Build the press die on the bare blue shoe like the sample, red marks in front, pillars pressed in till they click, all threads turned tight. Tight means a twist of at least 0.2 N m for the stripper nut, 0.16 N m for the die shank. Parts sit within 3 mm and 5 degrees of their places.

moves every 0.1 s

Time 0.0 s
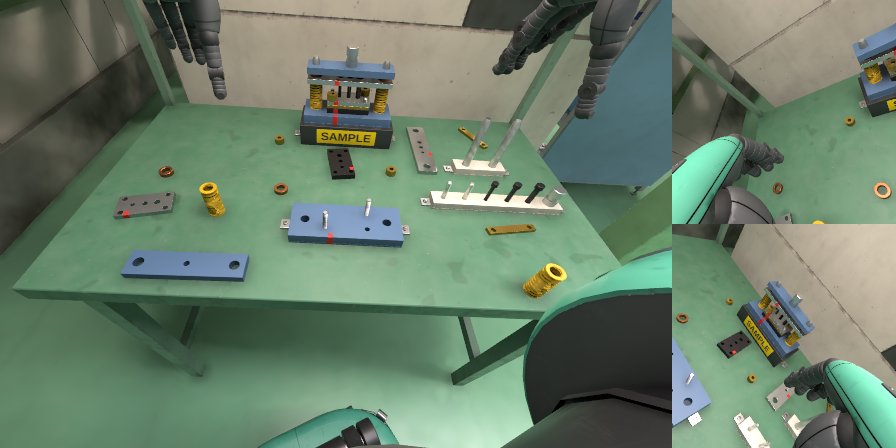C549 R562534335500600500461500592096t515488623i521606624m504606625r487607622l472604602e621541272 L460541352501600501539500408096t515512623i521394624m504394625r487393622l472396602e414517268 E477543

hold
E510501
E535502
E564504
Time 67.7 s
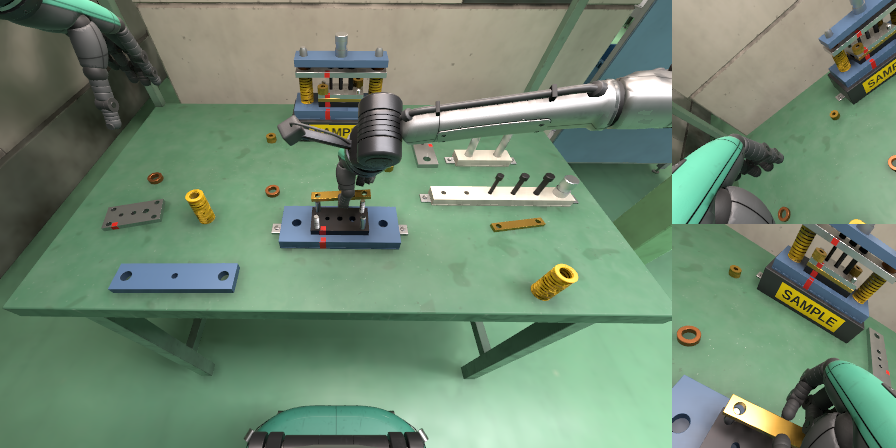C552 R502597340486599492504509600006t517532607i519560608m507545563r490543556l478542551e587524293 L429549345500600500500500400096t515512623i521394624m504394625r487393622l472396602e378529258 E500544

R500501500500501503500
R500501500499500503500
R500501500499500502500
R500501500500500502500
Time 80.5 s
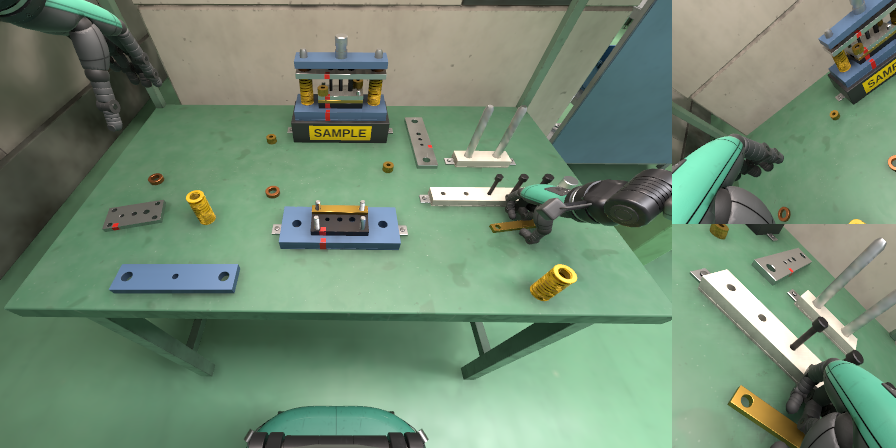C552 R592617339500600500485500599016t517525606i517568607m507543574r490540566l479539559e627535243 L429550345500600500500500400096t515512623i521394624m504394625r487393622l472396602e378529258 E500544

R500502499500500500500i500501501
Ri500502501
Rt500502500i500498501
Rt500505500i500496501
hold
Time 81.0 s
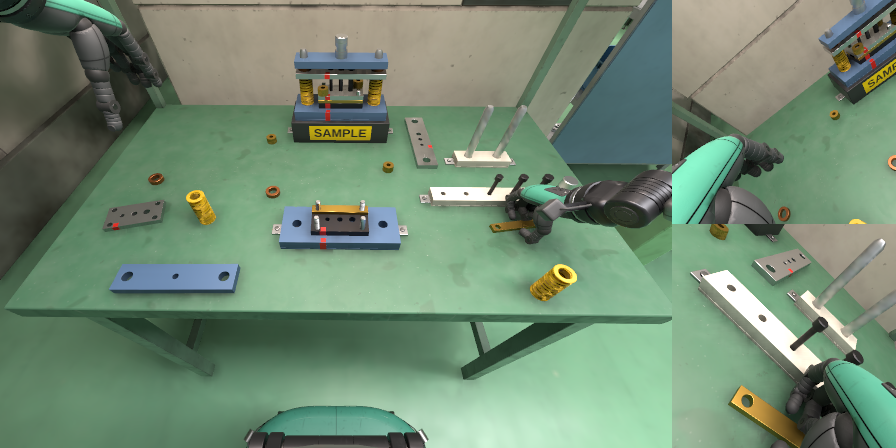C552 R592617339500600500485500599013t517527606i517566607m507543574r490540566l479539559e627535243 L429550345500600500500500400096t515512623i521394624m504394625r487393622l472396602e378529258 E500544

Ri500496501
Ri500496501
Rt500497501i500496501
Ri500496501
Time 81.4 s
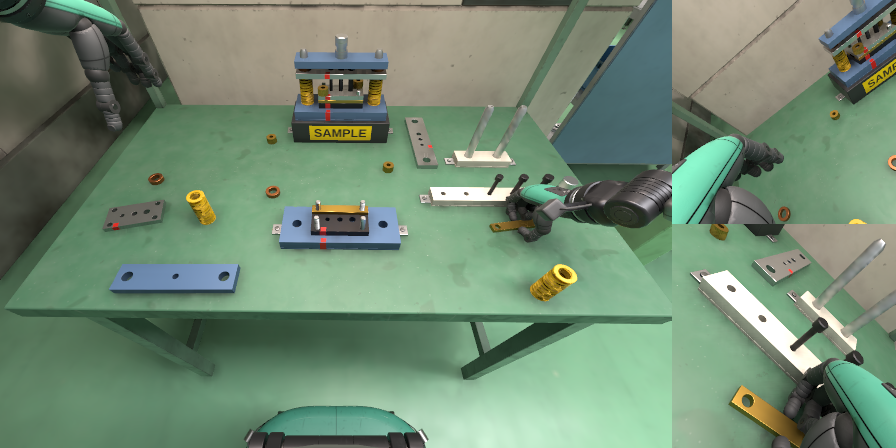C552 R592617339500600500485500599008t517530606i518562607m507543574r490540566l479539559e627535243 L429550345500600500500500400096t515512623i521394624m504394625r487393622l472396602e378529258 E500544

Rt500497500i500496500
Ri501495500
hold
Ri500501500
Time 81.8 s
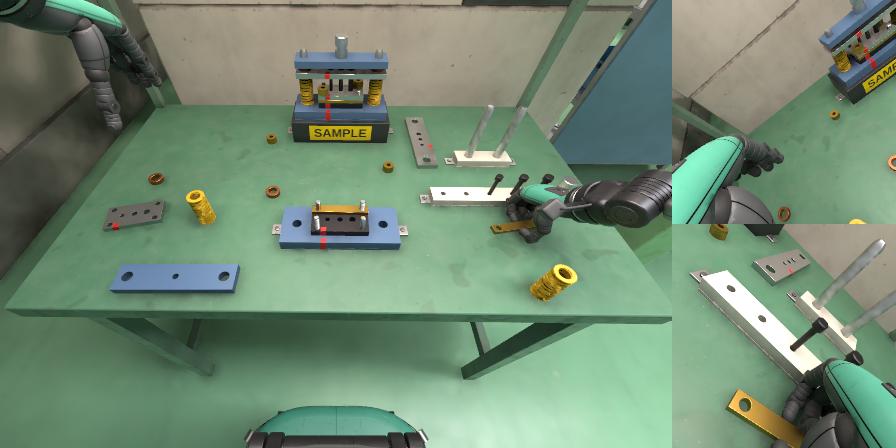C552 R592617339500600500485500599009t517526606i519558607m507543574r490540566l479539559e627535243 L429550345500600500500500400096t515512623i521394624m504394625r487393622l472396602e378529258 E500544

Rt500504499i500499499m500500499r500500499l500500499
Rt501508498i501496498m500500497r500500497l501500497
Rt501509497i501493497
R500501499m500500497r500500497l501501497
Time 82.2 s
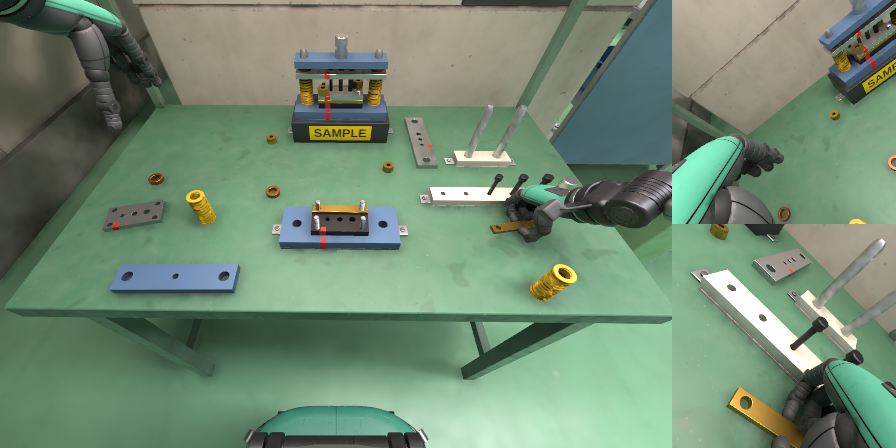C552 R592617339500600500485500599006t518530606i519559607m507543571r490540563l479539557e627535243 L429550345500600500500500400096t515512623i521394624m504394625r487393622l472396602e378529258 E500544

R500496500t500505498m500500497r500500497l501501497
R498488500t500505497m500500497
R487479499500501500500i502491495m500500497r500500497l500500498
R473474497500502500500
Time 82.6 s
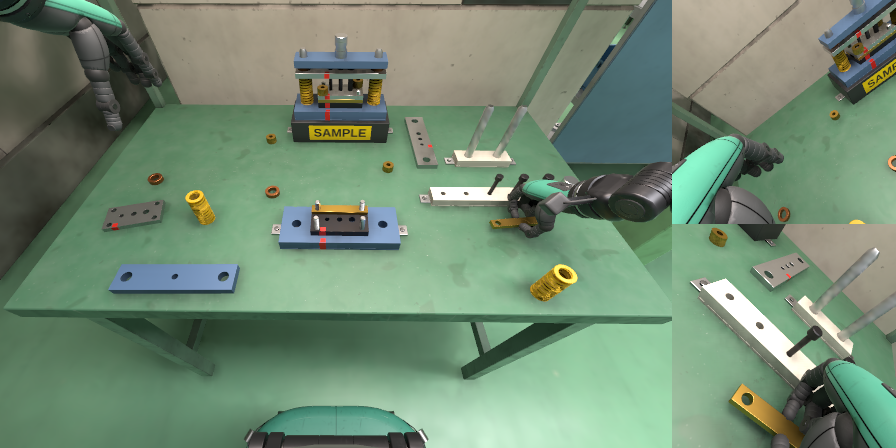C552 R590613338500600500485500599006t518531607i518560608m507543568r490540560l479540554e627534241 L429550345500600500500500400096t515512623i521394624m504394625r487393622l472396602e378529258 E500544

R457476496500502500500t499504497m500500497r500501497l500500498
R445481496500503500500
R440485495500503500500m500500497l500501498e493493528
R439487495500503500500m500501498r500501499e489492535
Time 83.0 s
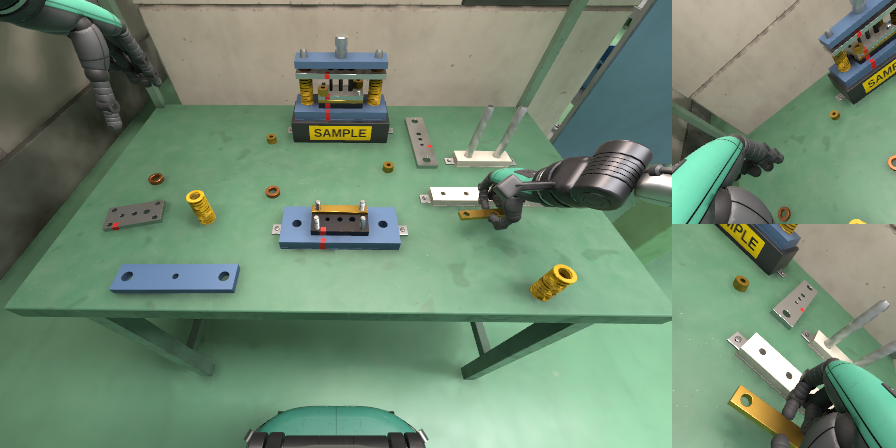C552 R569604336500600500489500599005t518531607i519560608m507543565r490541558l479540552e625533249 L429550345500600500500500400096t515512623i521394624m504394625r487393622l472396602e378529258 E500544

R439487495500503500500e485493539
R439487494500503501500e480492542
R439487494500503501500m500501499r499501499l500501500e474490545
R440488494e470492545
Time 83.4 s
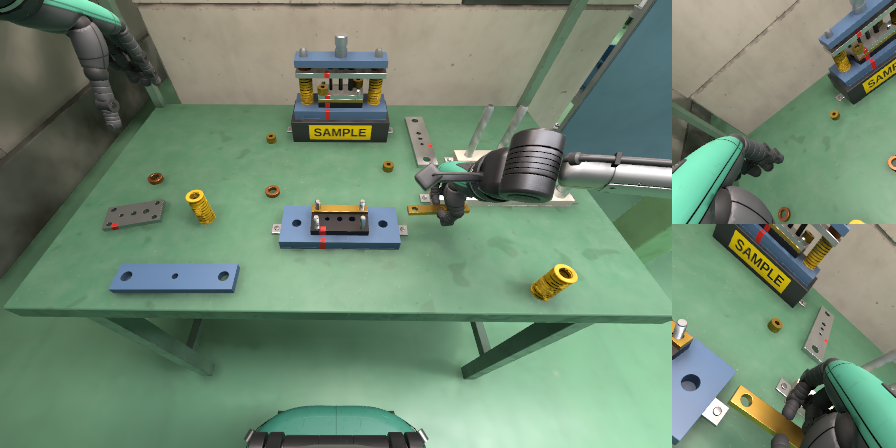C552 R543599333500600500494500600006t518531607i519560608m507545563r490542557l478541551e617529267 L429549345500600500500500400096t515512623i521394624m504394625r487393622l472396602e378529258 E500544

R439486495500502501500e463492545
R440487494500503501500e458493543
R439488494500503500500e453494541
R441491494500503500500e452496536
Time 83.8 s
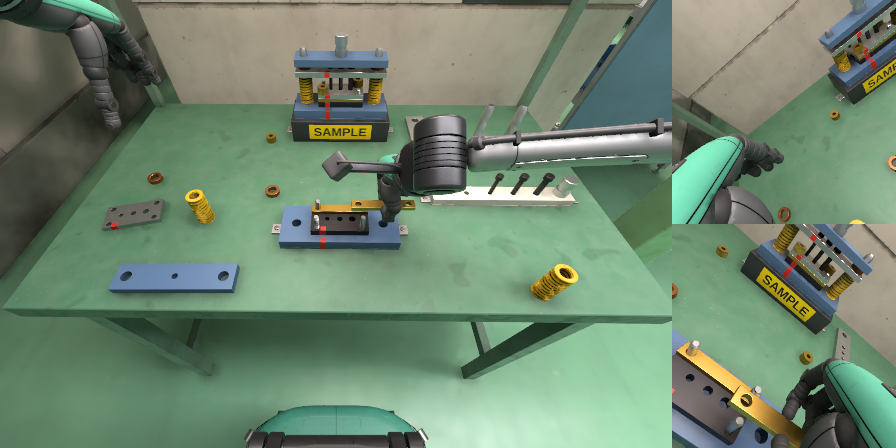C552 R520594331500600500497500600006t518531607i519560608m507545563r490542556l478542551e599526285 L429549345500600500500500400096t515512623i521394624m504394625r487393622l472396602e378529258 E500544

R452500495e458501527
R466509496500502501500e468505518
R483512498
R496511499
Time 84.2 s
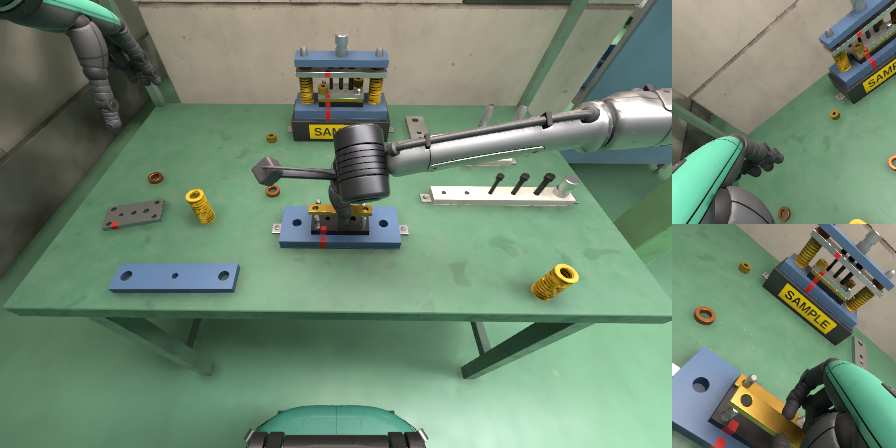C552 R502596329500600500501500600006t518531607i519560608m507545563r490542556l478542551e585527294 L429549345500600500500500400096t515512623i521394624m504394625r487393622l472396602e378529258 E500544

R501506499
hold
hold
hold
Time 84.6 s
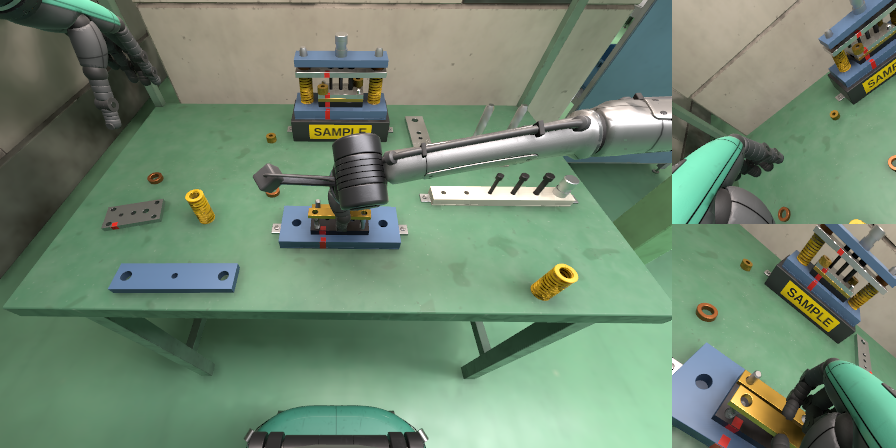C552 R502598329500600500501500600006t518531607i519560608m507545563r490542556l478542551e585528294 L429549345500600500500500400096t515512623i521394624m504394625r487393622l472396602e378529258 E500544

R500500501
R500501501500499499500
R500501501501498498500
R500501501501498499500
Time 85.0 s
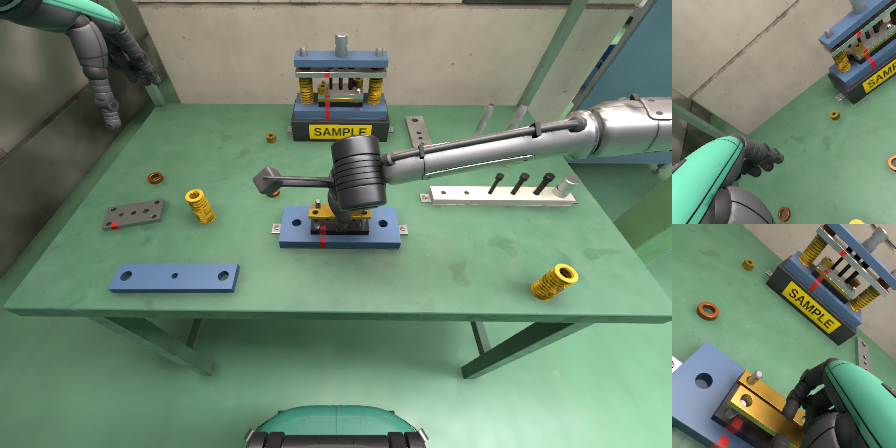C552 R502598330501600501499499600006t518531607i519560608m507545563r490542556l478542551e585528294 L429549345500600500500500400096t515512623i521394624m504394625r487393622l472396602e378529258 E500544

R500501501501498499500
R501501501501498499500
R500501501500498499500
R500502501
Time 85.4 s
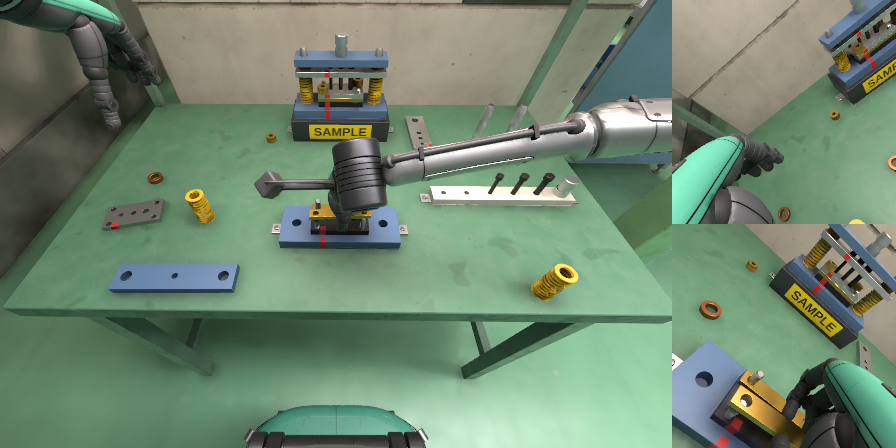C552 R502599330502600501496499600006t518531607i519560608m507545563r490542556l478542551e585528294 L429549345500600500500500400096t515512623i521394624m504394625r487393622l472396602e378529258 E500544

R500502500
R500502499
R500502499500500501500
R500502500
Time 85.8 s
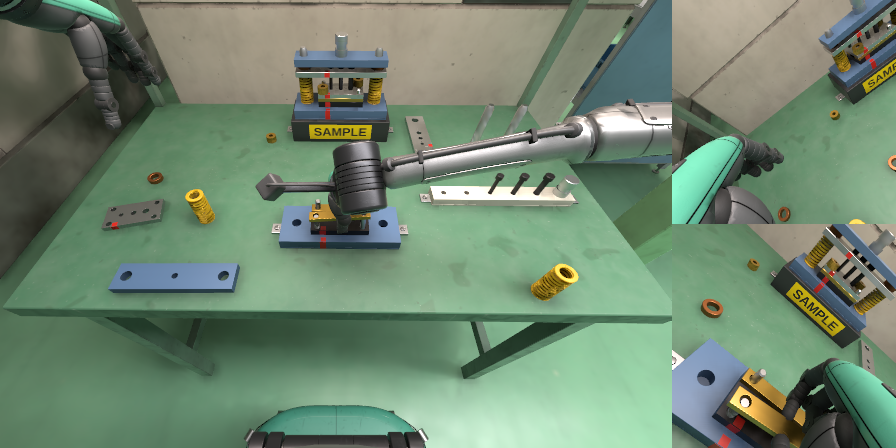C552 R502600330502600501496499600006t518531607i519560608m507545563r490542556l478542551e585529294 L429549345500600500500500400096t515512623i521394624m504394625r487393622l472396602e378529258 E500544

R500501500501500501500
R500501500501500502500
hold
R500501500
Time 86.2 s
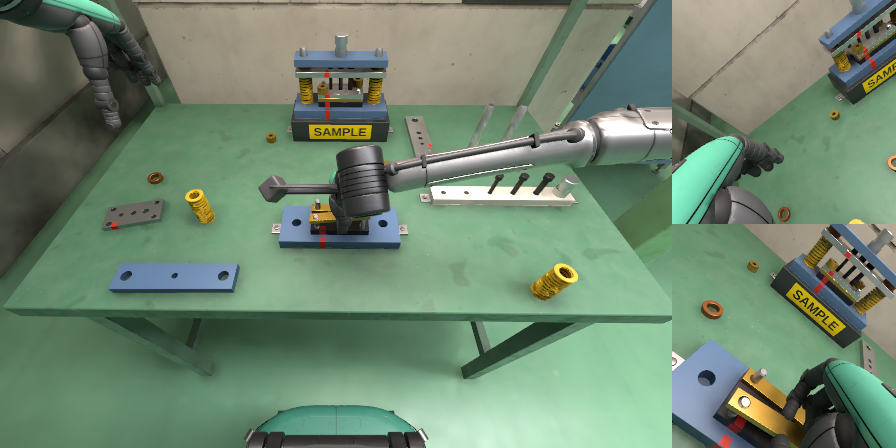C552 R502601330500600502496498600006t518531607i519560608m507545563r490542556l478542551e585530294 L429549345500600500500500400096t515512623i521394624m504394625r487393622l472396602e378529258 E500544

R500501500
hold
hold
hold
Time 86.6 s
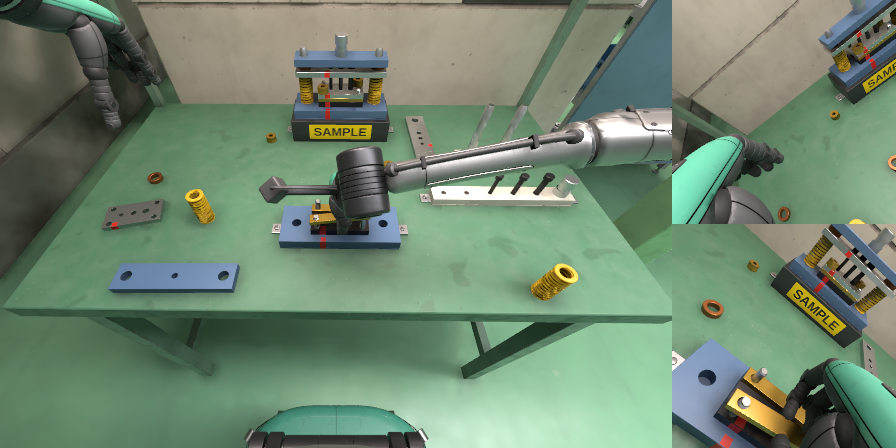C552 R502601330500600502496498600006t518531607i519560608m507545563r490542556l478542551e586530294 L429549345500600500500500400096t515512623i521394624m504394625r487393622l472396602e378529258 E500544

R500499500500500501500
R500498500500500502500
R500496500500501503500
R501496500500501503500
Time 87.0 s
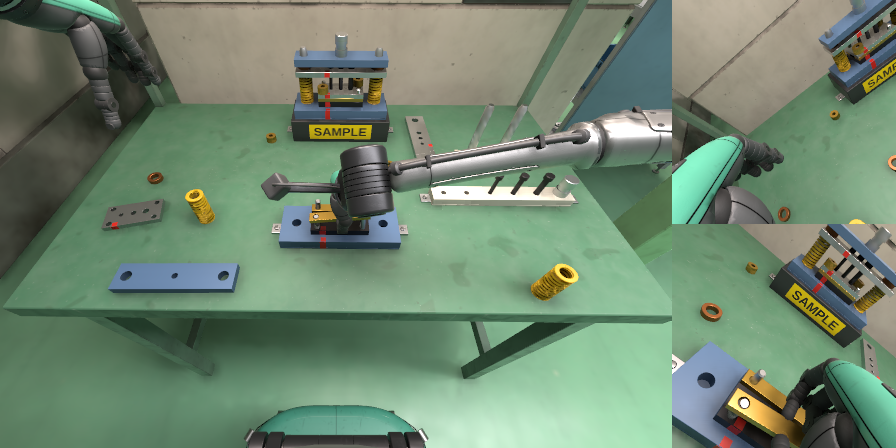C552 R502600330497600502497498600006t518531607i519560608m507545563r490542556l478542551e587530293 L429549345500600500500500400096t515512623i521394624m504394625r487393622l472396602e378529258 E500544

R501496499500500503500
R500496499500500503500
R500496499500501503500
R500497500500501503500
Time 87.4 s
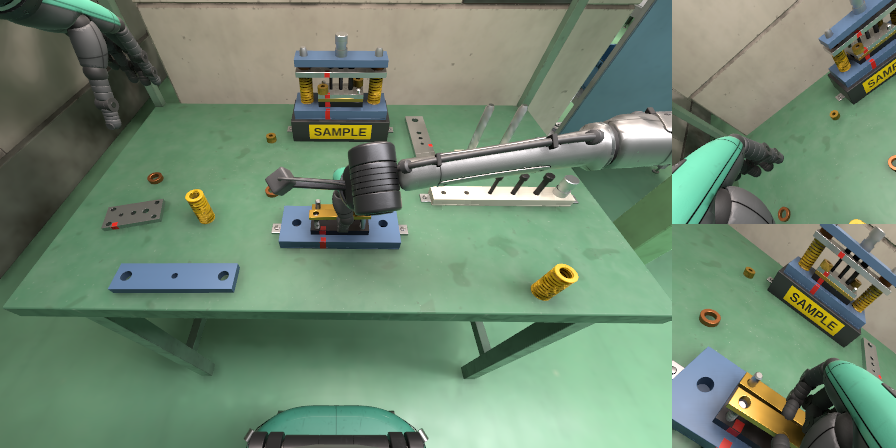C552 R502599330493600502498498600006t518531607i519560608m507545563r490542556l478542551e589530292 L429549345500600500500500400096t515512623i521394624m504394625r487393622l472396602e378529258 E500544

R501498500t498503497r500501499
R501499500500500501500
R500500500
R499501500
